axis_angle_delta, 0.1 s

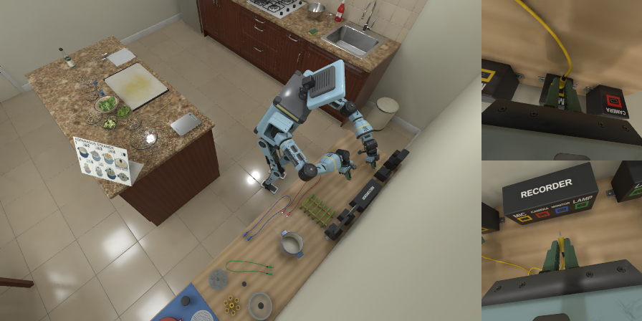R 593 -158 115, 58 -15 -80, -24 -97 0, 11. L 729 80 50, 54 -13 -83, 23 97 0, 11. Base. Camera 381 -1219 1643, -29 43 -85, 84 54 -2

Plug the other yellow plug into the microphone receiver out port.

right position: 0.0 0.0 0.0; gripper: 0.0
left position: 0.4 -0.2 -0.1; gripper: 0.0
base: 0.0 0.0 0.0
